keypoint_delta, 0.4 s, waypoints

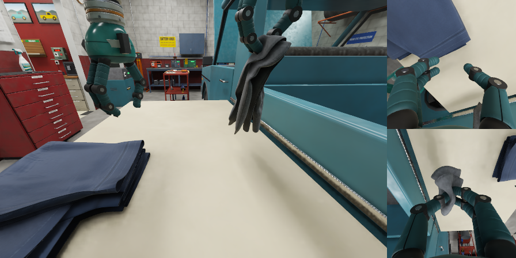R 118 -30 286, 0 99 14, -100 0 -3, 0, tips 0 -10 145, 12 7 146, -12 7 147. L -156 87 307, 0 100 -1, 47 1 88, 46, tips 0 32 145, 12 -31 147, -12 -31 147. Base. Head 0 26. Camera 1069, 0 44 90, 100 0 0

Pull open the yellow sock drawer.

R499499499500500500500500500t500531481i500476487m500476487 L499500499498499497502500504t500499500i500500500m500499500 B473545479
